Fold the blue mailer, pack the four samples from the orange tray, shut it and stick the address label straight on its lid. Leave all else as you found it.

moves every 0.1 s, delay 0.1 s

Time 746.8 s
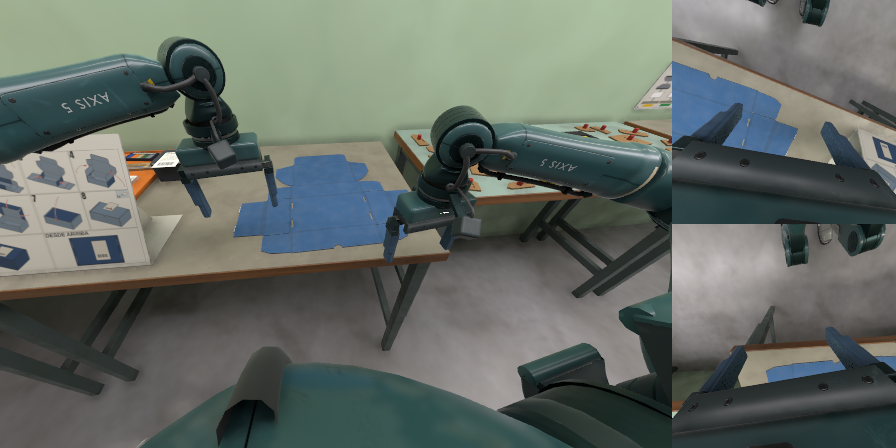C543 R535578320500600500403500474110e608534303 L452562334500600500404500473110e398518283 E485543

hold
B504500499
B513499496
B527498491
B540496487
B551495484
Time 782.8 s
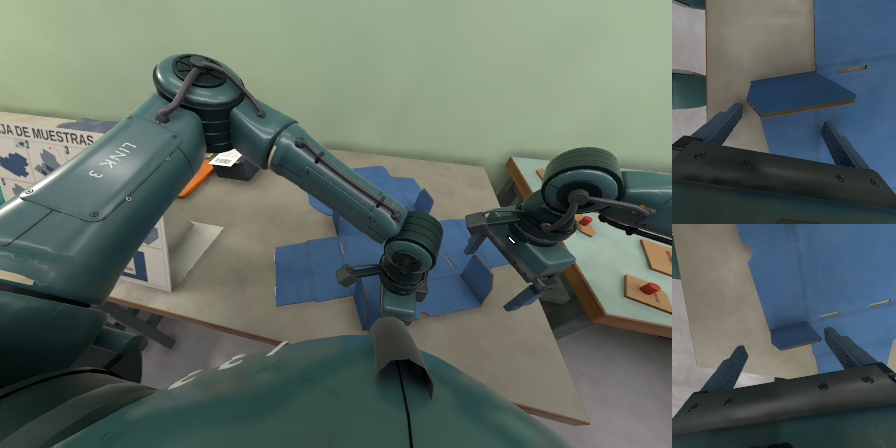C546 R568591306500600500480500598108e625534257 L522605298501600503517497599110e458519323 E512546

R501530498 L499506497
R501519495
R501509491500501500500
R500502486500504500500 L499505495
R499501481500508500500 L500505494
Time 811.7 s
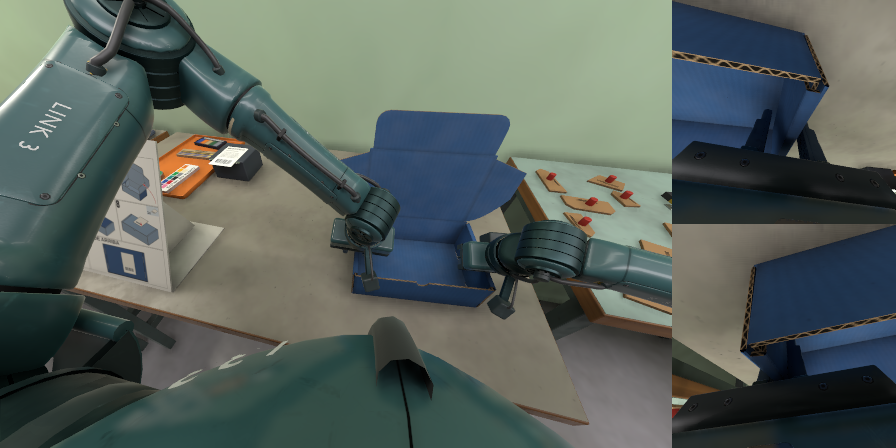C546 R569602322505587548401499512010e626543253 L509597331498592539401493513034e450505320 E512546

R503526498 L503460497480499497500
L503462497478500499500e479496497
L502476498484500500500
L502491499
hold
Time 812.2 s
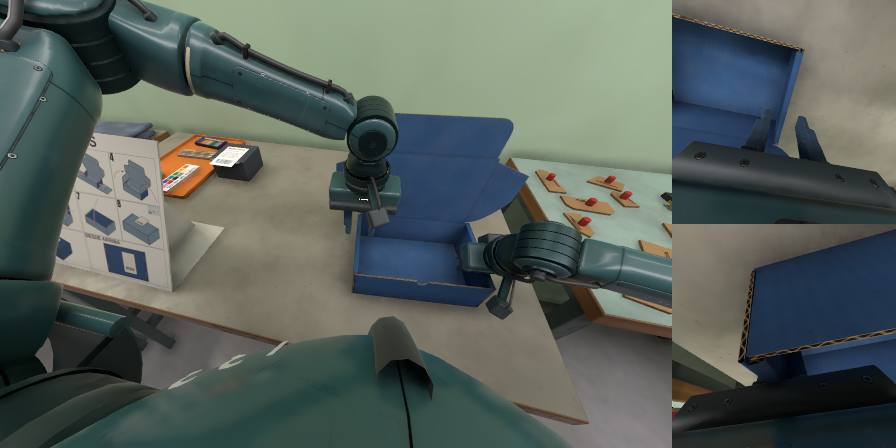C546 R569603322505588547401500512010e626544254 L509580329502599511401500512034e438501319 E512546

hold
hold
L502502502
L502503503
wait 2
L502501502
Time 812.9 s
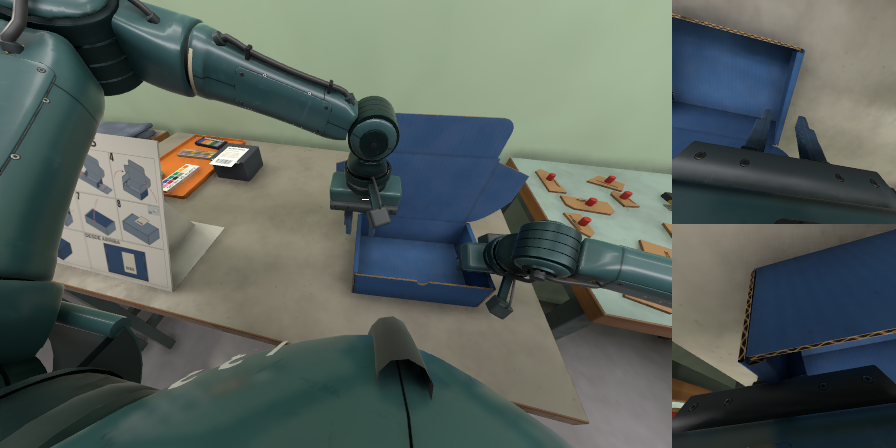C546 R569603322505588547401500512010e626544254 L509580329502599511401500512034e438502319 E512546

hold
R503523500500500500525
hold
hold
R503521501
hold
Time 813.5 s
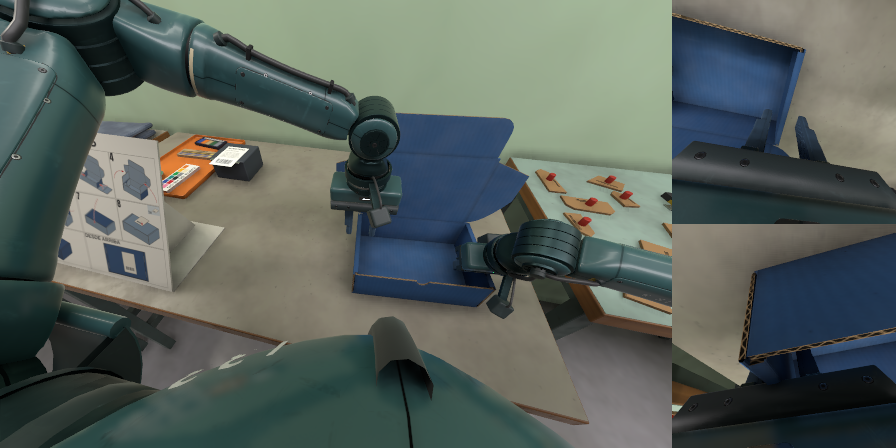C546 R569604322504589545401499512033e626544254 L510580329502599511401500512034e438502319 E512546

hold
R504520502503501498500
R505519501503501494500
R507517501502501490500
R507516501502501489500
R507514501502501488500
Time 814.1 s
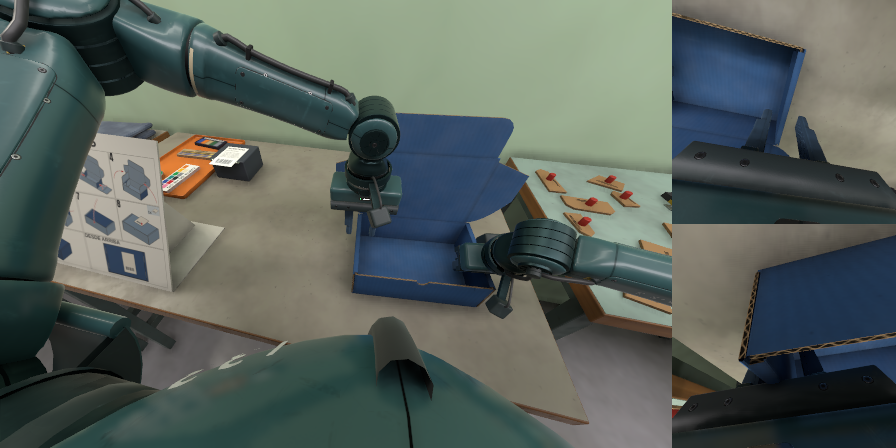C546 R570604322509589544401505512035e625544256 L510580329502599511401500512034e438502319 E512546

R505514501502501491500
R502512501502501496500
R499498500499502502500
R496479499495502508500
R497460499490503509500
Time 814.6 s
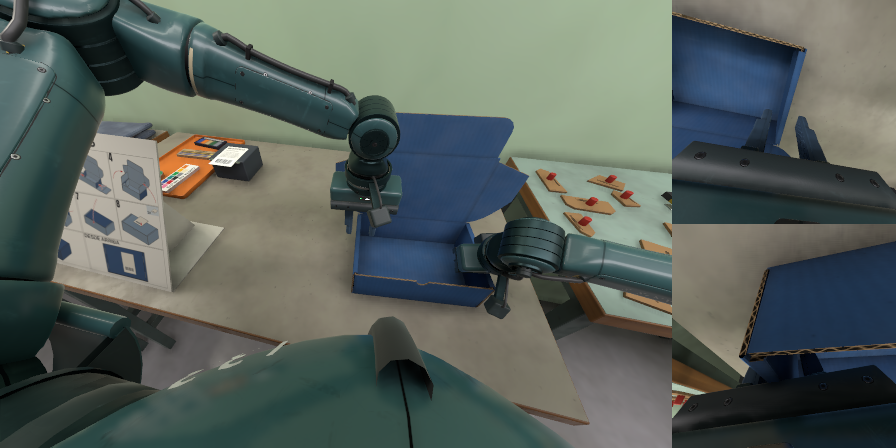C546 R570602321514590540401510511035e624542257 L510580329501599510401500512034e437502318 E512546

R497452496484502510496
R501456494480504509500
R506461493480508508490
R511472493485512505500e498485504 Le500499500
R515482493491515503493
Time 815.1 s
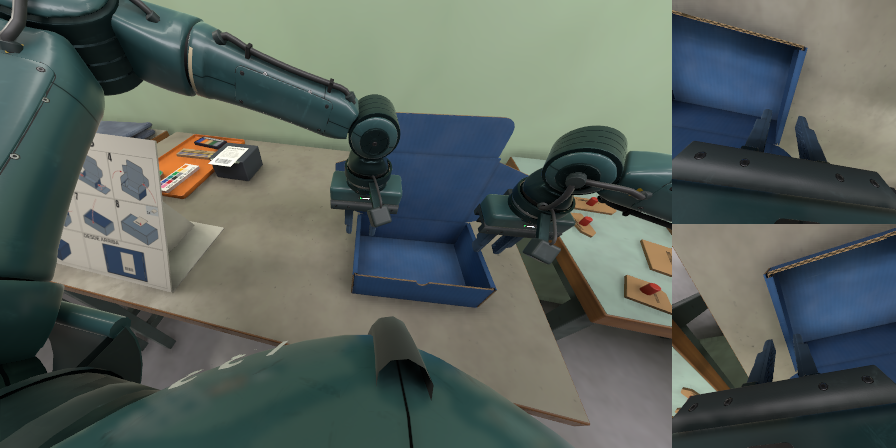C546 R570582319503599514402500518024e623534260 L510580329501599510401500512034e438502318 E512546

R518489493495516502500
R519491494496517502493
R519492495496517501500
R518492495496516501500
R512495496497511501500
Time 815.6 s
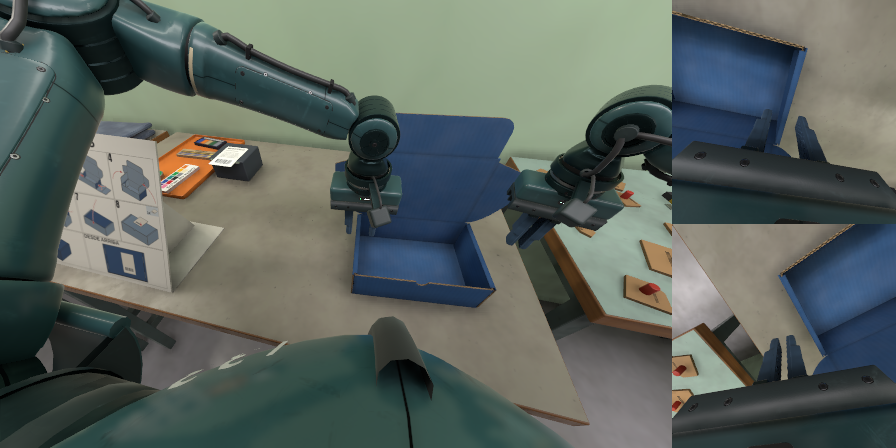C546 R579575316501600502411499545010e625531256 L510580329501599510401500512034e438501318 E512546

R505498498
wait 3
R500501500
hold
R500501499
hold
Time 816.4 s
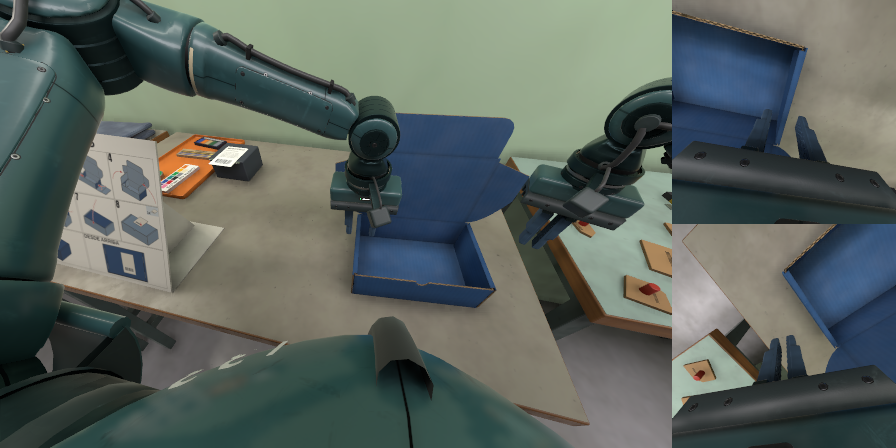C546 R582574314500600500415500553010e626531255 L510581329501599510401500512034e438502318 E512546

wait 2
R499499500 L500499500
R499494500e500492500 L500494500e499495500
R500487500e500485500 L500486500e499487501
R500479500e500478499 L500479500e499479501
R500474500e500476500 L500475500e499476500
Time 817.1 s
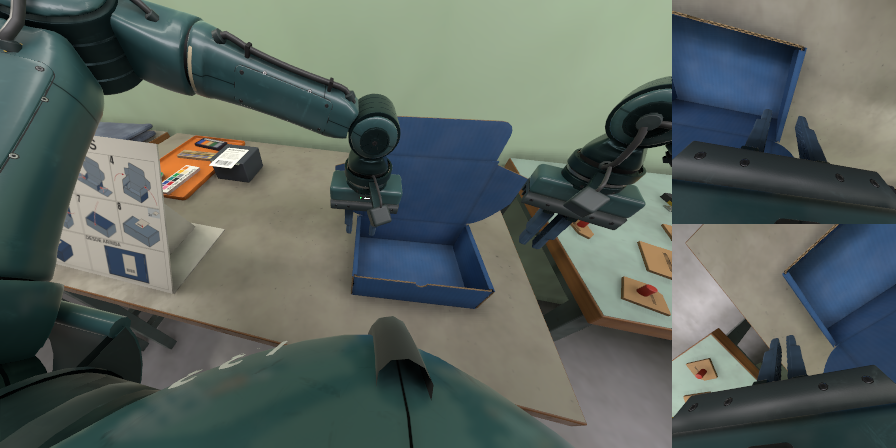C546 R582574314500600500415500553010e626530254 L510580329502599510401500512034e437502318 E512546

R500472500e500475500 L499472500e499475499
R500473500e500476500 L500473500e499475499
R500477500e500477500 L500477500e500477500
R500478501e500478500 L500479500e500478500
R500478501e500478500 L500478500e500478500
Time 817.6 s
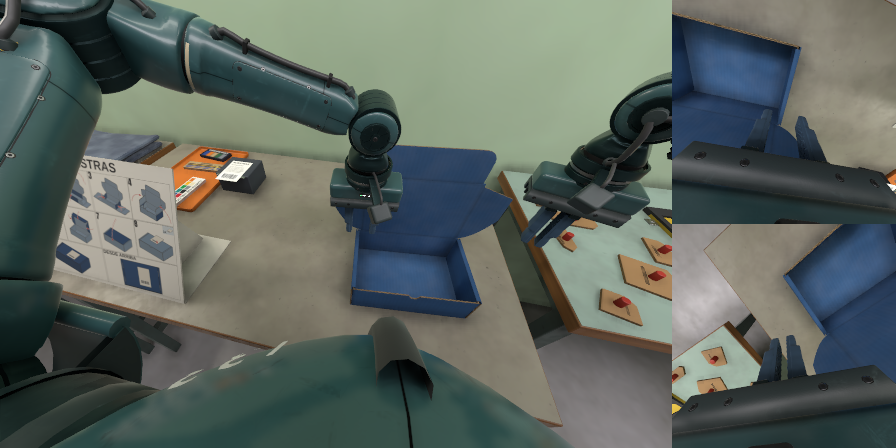C546 R582572314500600500415500553010e626530255 L510579329502599510401500512034e437501318 E512546

R500479500e500478500 L500479500e500478500
R500479500e500478499 L500479500e500479500
R500480500e500480499 L500480500e500480500
R500484500e500482499 L500484500e500481501
R500491500e501487499 L500491500e501486501
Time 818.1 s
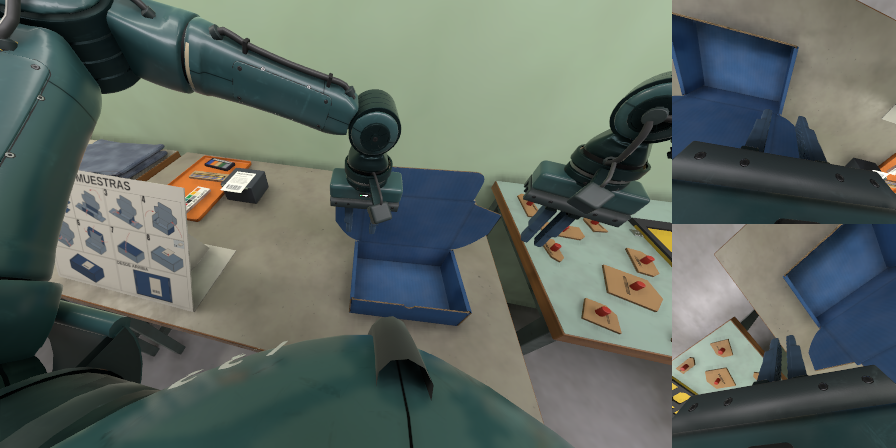C546 R582572314500600500415500553010e626529255 L509579329501599510401500512034e437501318 E512546

hold
hold
hold
hold
hold
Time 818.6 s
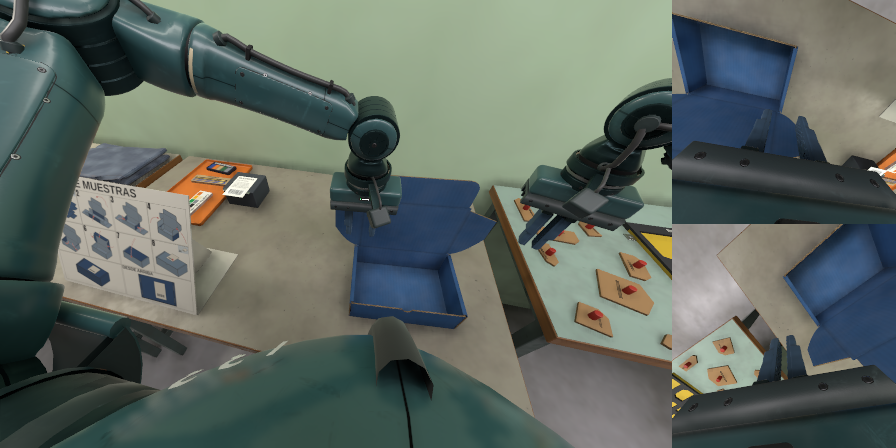C546 R582574314500600500415500553010e626530254 L509580329501599510401500512034e438502318 E512546

Le497508504
R500500500 Le493522509
Le491531511
Le492536511
Le494535509
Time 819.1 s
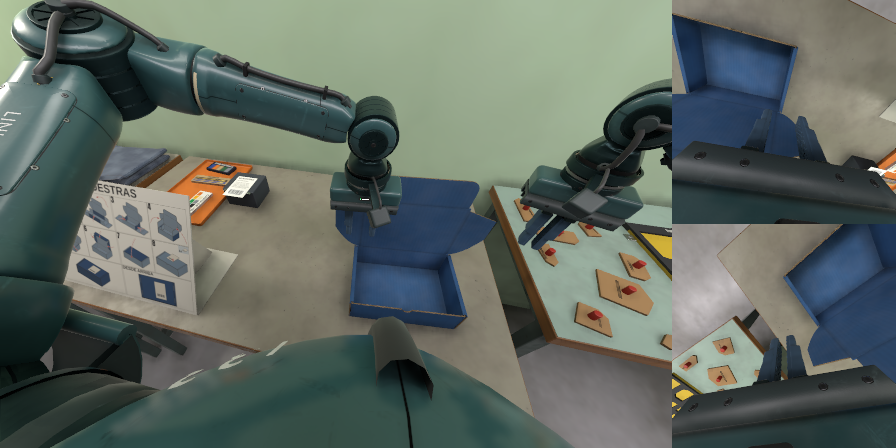C546 R582574314500600500415500553010e626530254 L509581329502599510401500512034e434513322 E512546

Le497534507
Le498537506
Le499534504
L500500501
hold
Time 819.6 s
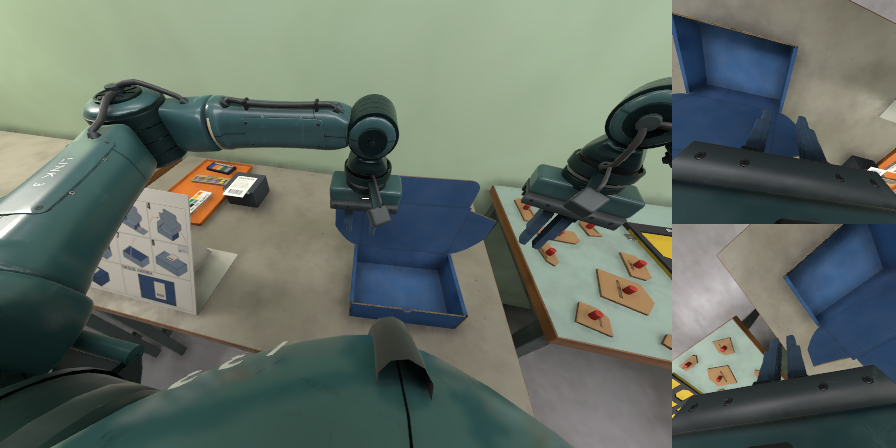C546 R582573314500600500415500553010e626530254 L509579329501600510401500512034e433528325 E512546

hold
hold
hold
B499501499
B498504495
L500500499 B497509488
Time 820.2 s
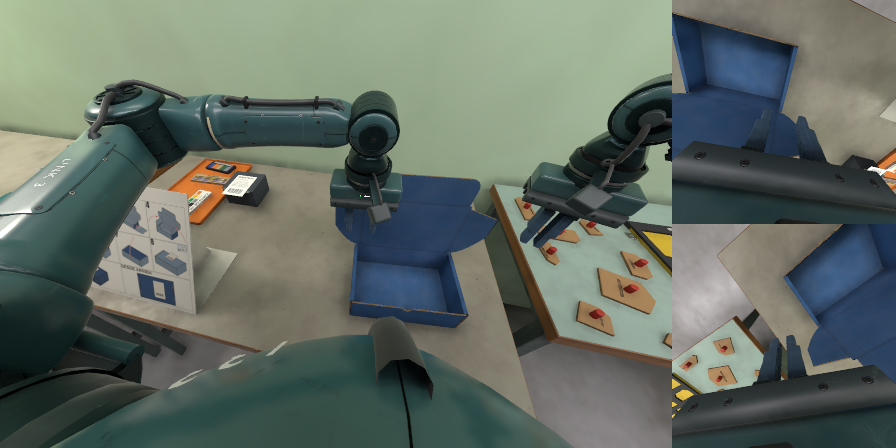C546 R582573314500600500415500553010e626530255 L509579329501599510401500512034e433527325 E512546

B497515480
B496520472
B494526465
B493530460
B492533455
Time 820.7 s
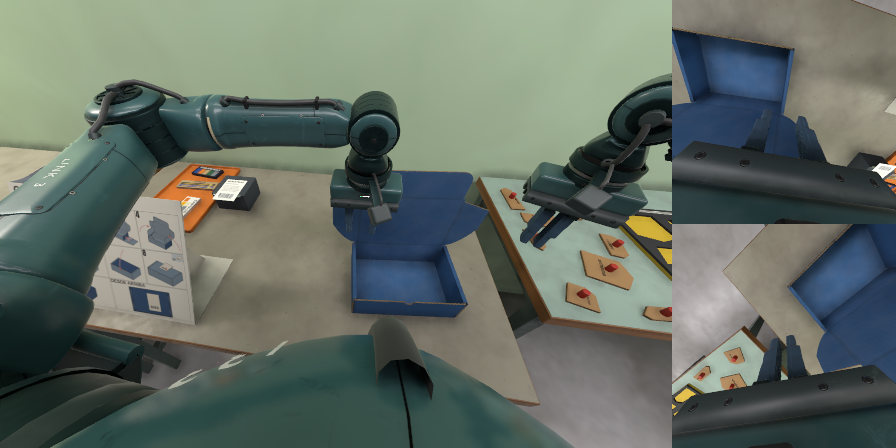C546 R582573314500600500415500553010e627530257 L509579329501599510401500512034e433527324 E512546

B492535452
B492537449
B492539448
B491538449
B492536451
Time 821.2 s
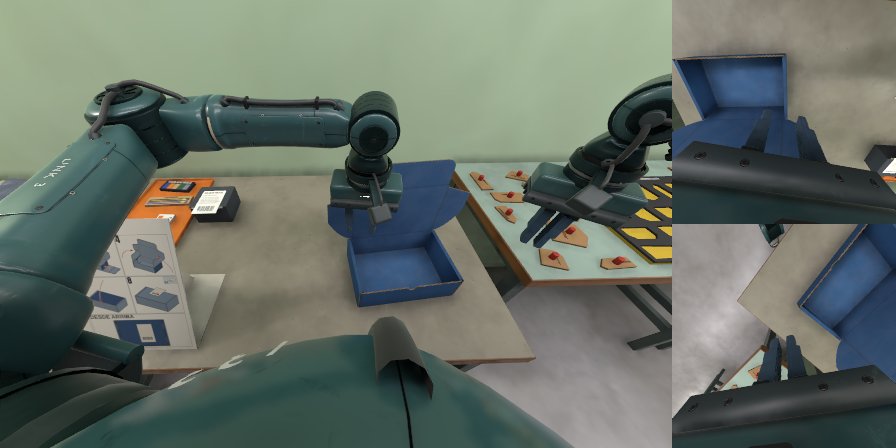C546 R582573314500600500415500553010e627530257 L509579329501599510401500512034e434527324 E512546

B492534454
B493531458
B494527463
B495522469
B496517477
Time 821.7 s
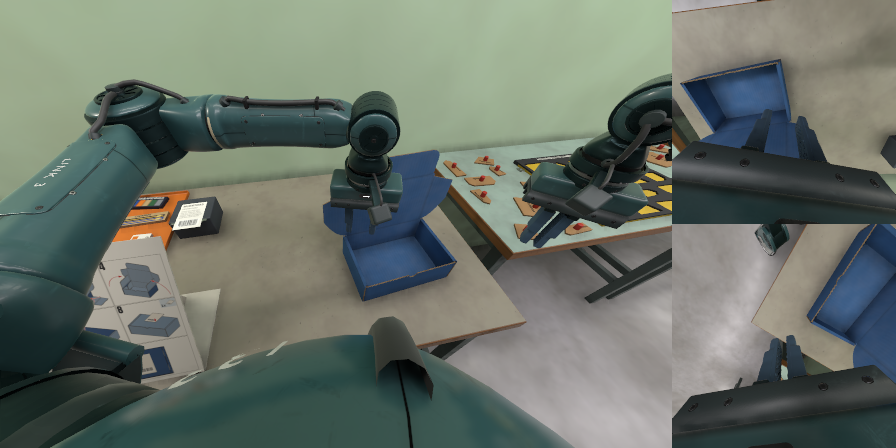C546 R582573314500600500415500553010e627530256 L510579329501599510401500512034e434527324 E512546

B497511484
B498506492
hold
B500501499
B500502498
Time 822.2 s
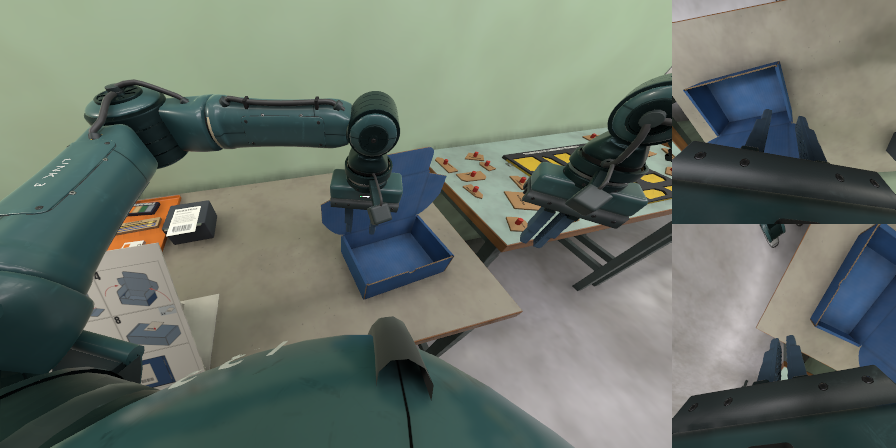C546 R582573314500600500415500553010e626530255 L509579329501599510401500512034e433527325 E512546

B499503496
B499504495
B499505493
B499506492
B498506491
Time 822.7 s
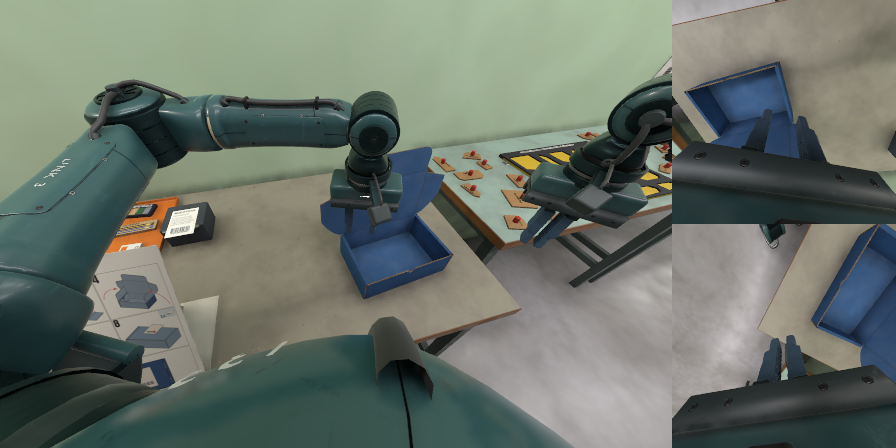C546 R582573314500600500415500553010e626530255 L509579329501599510401500512034e433527325 E512546

B498507490
B498508489
B498509489
B497509488
B497509487
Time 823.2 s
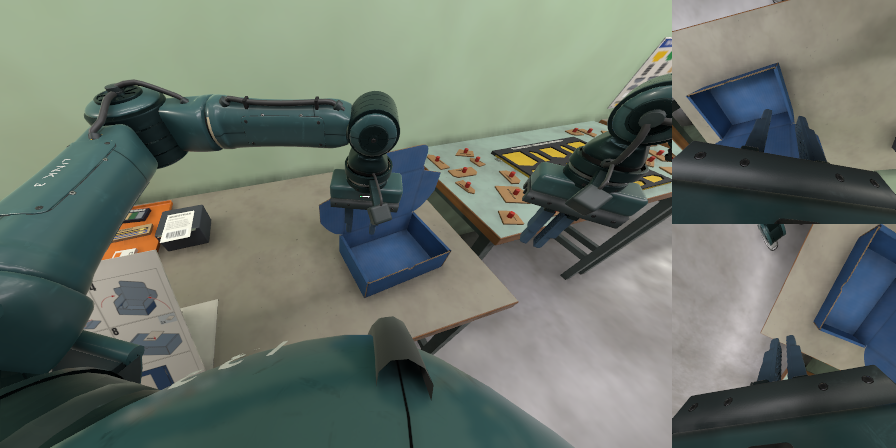C546 R582573314500600500415500553010e626530255 L509579329501599510401500512034e434527324 E512546

B497510486
B498510486
B498511486
B497511485
B497511485
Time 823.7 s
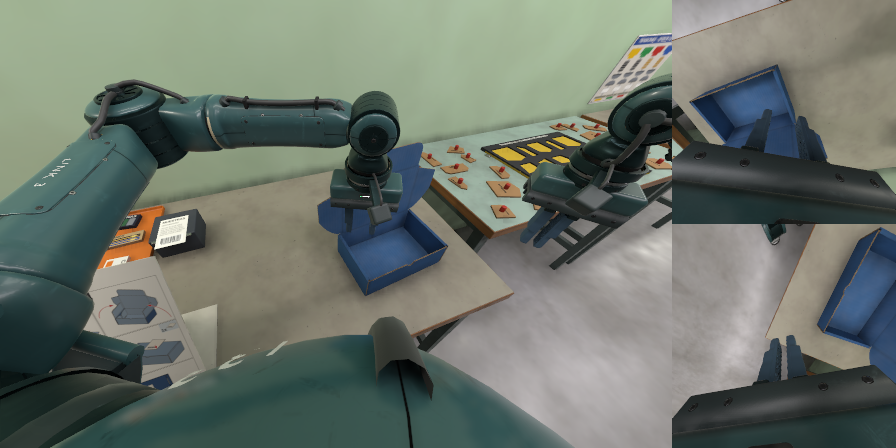C546 R582573314500600500415500553010e626530254 L509579329501599510401500512034e433527325 E512546

B497511485
B497511485
B497511485
B498510486
B498510486
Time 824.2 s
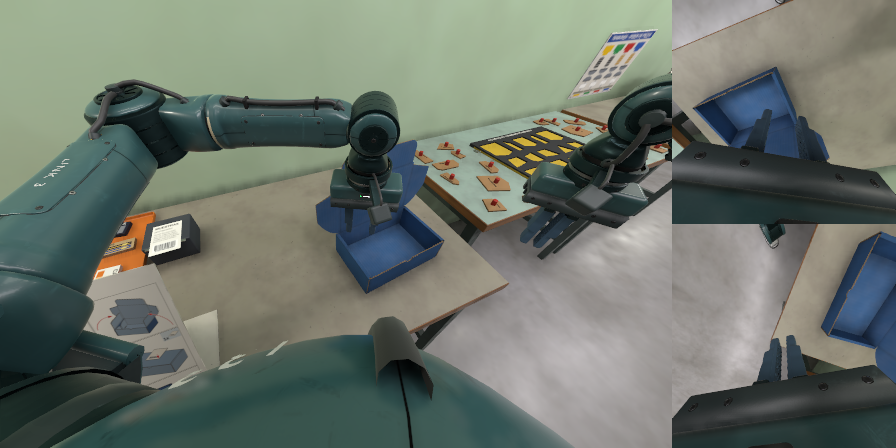C546 R582573314500600500415500553010e626530255 L509579329501599510401500512034e433527325 E512546

B498510487
B497509487
B497508488
B498508489
B498508490
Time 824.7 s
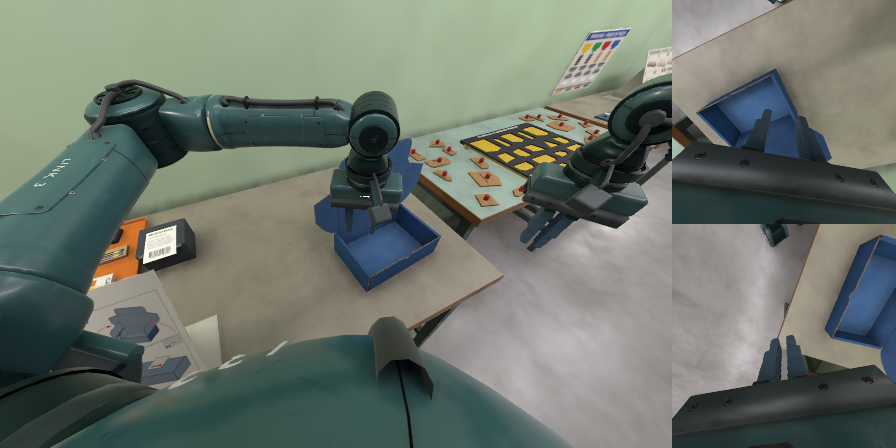C546 R582573314500600500415500553010e626530255 L509579329501599510401500512034e433527325 E512546

B498507491
B498506492
B499505493
B499504494
B499503495
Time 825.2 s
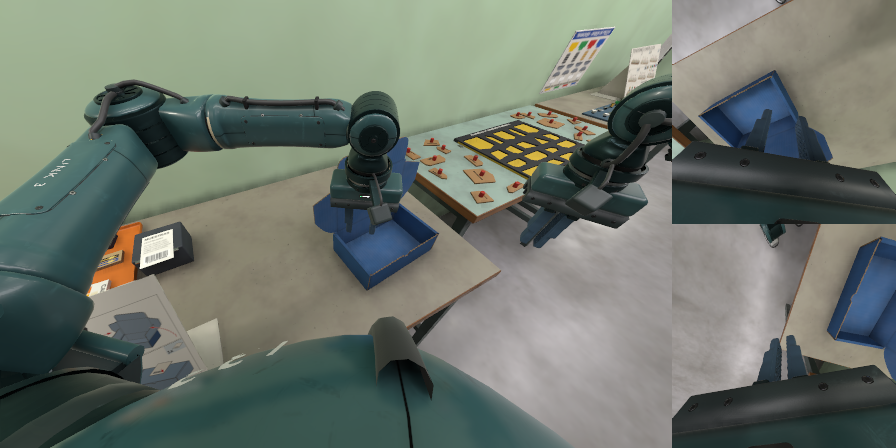C546 R582573314500600500415500553010e626530255 L509579329501599510401500512034e433527325 E512546

B499502497
B500502498
hold
hold
hold
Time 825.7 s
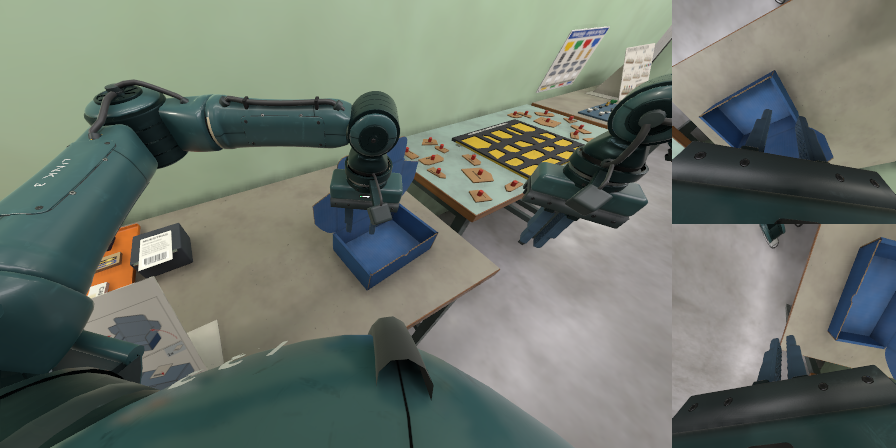C546 R582573314500600500415500553010e626530254 L509579329501599510401500512034e434527325 E512546

hold
hold
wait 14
E510500
E535500
E569500
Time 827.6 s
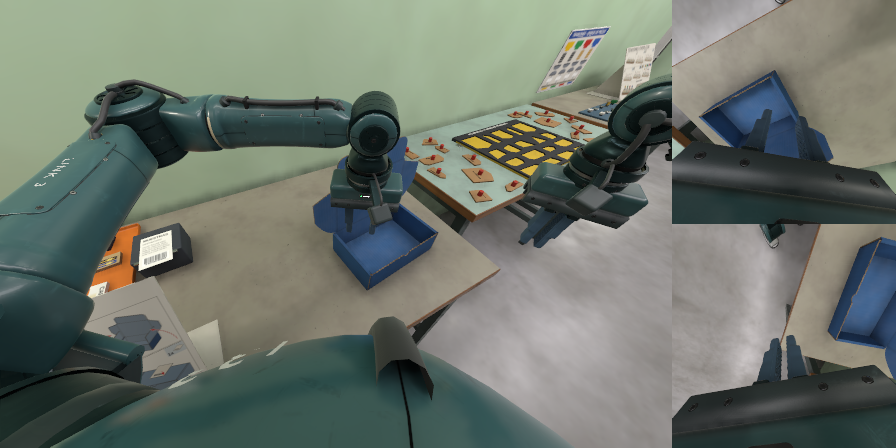C546 R583573314500600500416500554010e626530254 L510579329501599510401500513034e434527325 E512546

E598500
E613500
E607500
E581500
hold
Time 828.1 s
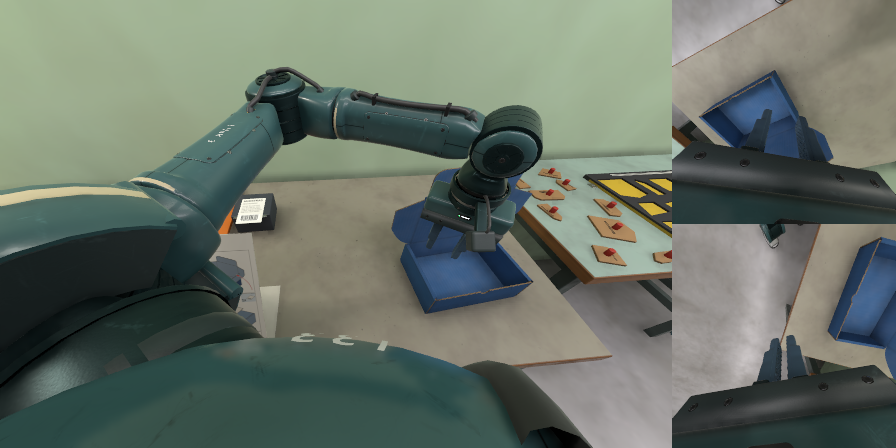C546 R610573268500600500448500585010e623530195 L552579313506599508417500555034e482527343 E538546

hold
hold
hold
hold
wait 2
B498501496
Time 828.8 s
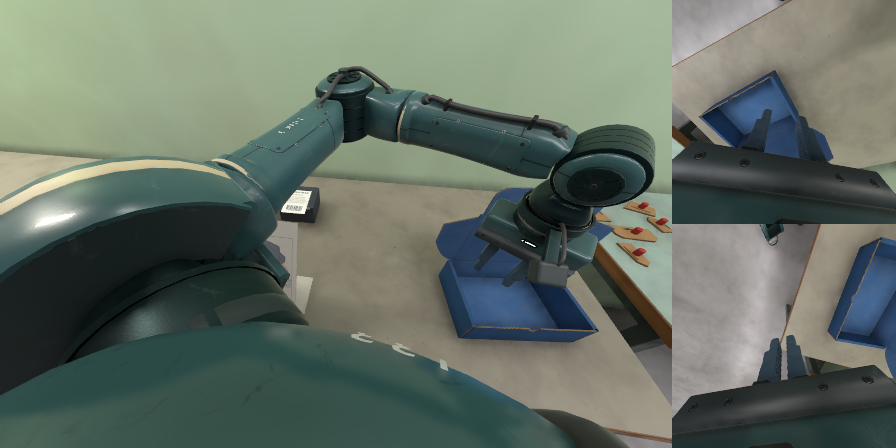C546 R615573249500600500462500593010e615530175 L564579303507599507427500568034e500527344 E548546

B492503483
B484507465
B476510448
B472512440
B473512441
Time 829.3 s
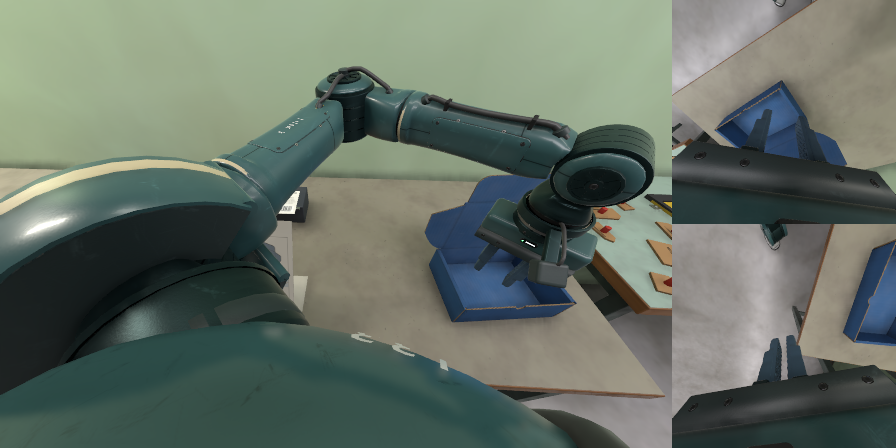C546 R615573249500600500462500593010e618530178 L564579303507599507427500568034e499527345 E548546

B477510451
B485506468
B494503485
B496505486
B491510471
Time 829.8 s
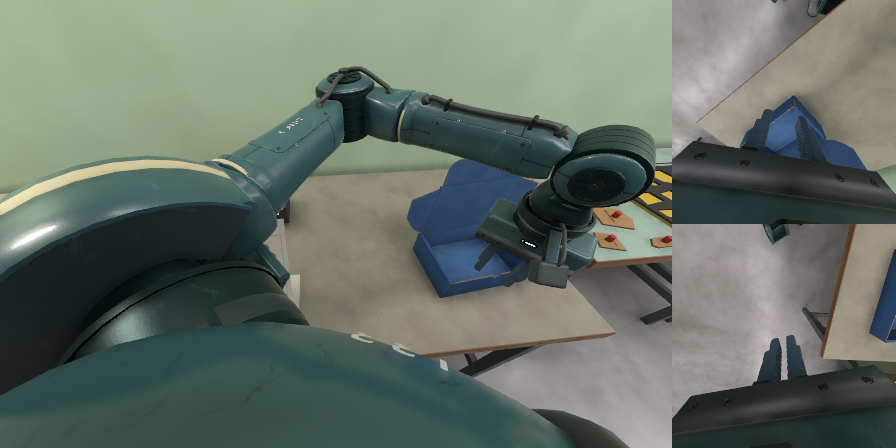C546 R615573249500600500462500593010e615530175 L564579303507599508427500568034e500527345 E548546

B484516452
B479519441
B479519441
B482517448
B487512463
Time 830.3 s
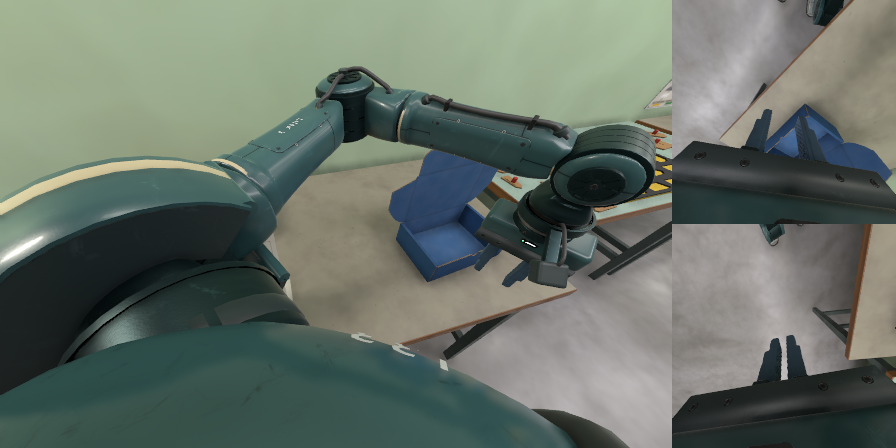C546 R615573249500600500462500593010e617530177 L564579303507599507427500568034e500527345 E548546

B494506482
hold
hold
hold
hold
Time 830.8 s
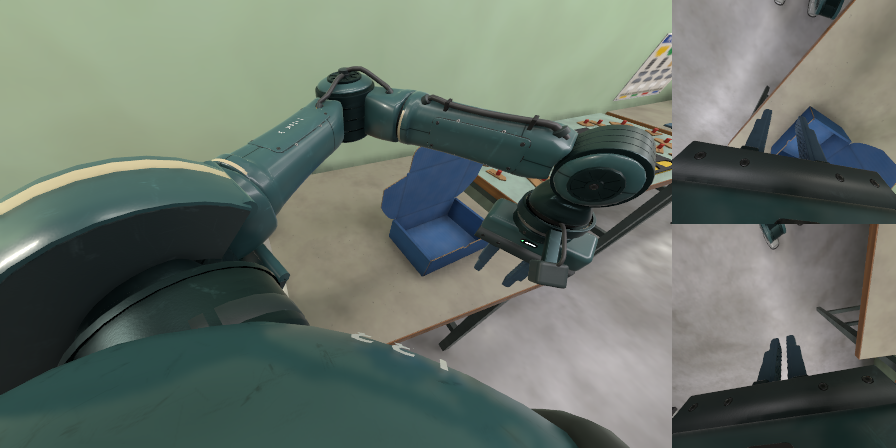C546 R615573249500600500462500593010e615530174 L564579303507599507427500568034e500527344 E548546

hold
hold
L479512515500499500500
L457524530500497500503
L445531539499497500500
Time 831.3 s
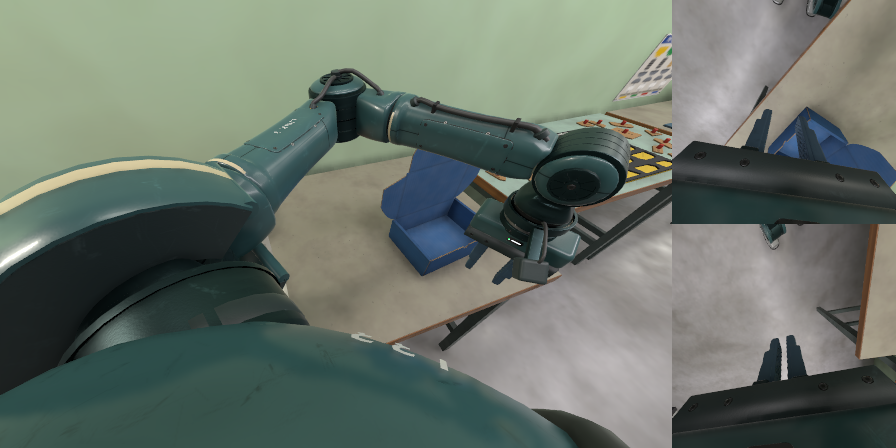C546 R615573249500600500462500593010e615530175 L559582307507599508426500567034e497528346 E548546

L446530538499497500500
L447530536500497501500e433510513
L446529536500496501503
L446528537500496500500
L445526538499496500504
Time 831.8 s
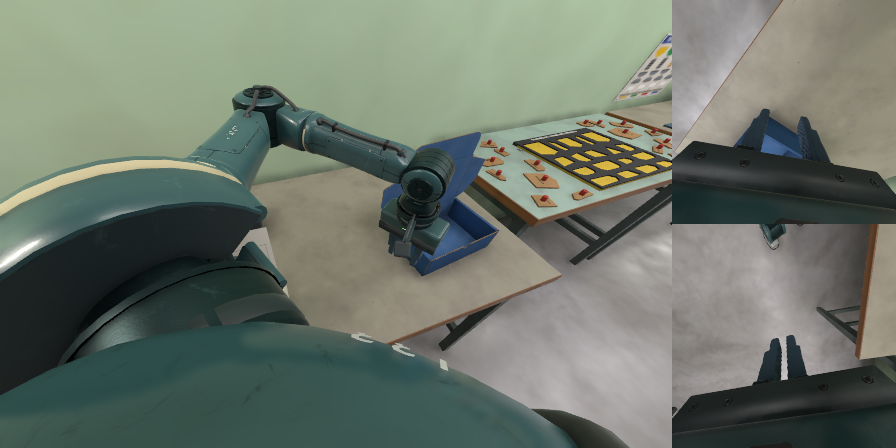C546 R615573249500600500462500593010e615530175 L531598326507600507422501562040e463535355 E548546

L445522538499494501500
L444516539499492501506
L443511540500489501500
L441506541499487501506
L441503539499486501500
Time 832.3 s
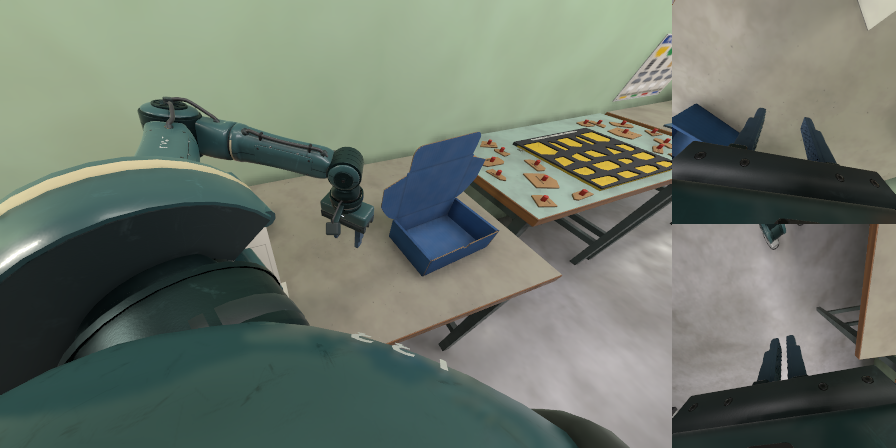C546 R615573249500600500462500593010e615530175 L501607347505600507414501551054e428538346 E548546

L439500536499485501507
L436500527499483501500
L432499519498480501506e459493459
L430500508498478501500e461495454
L430500500498477501505e465495451
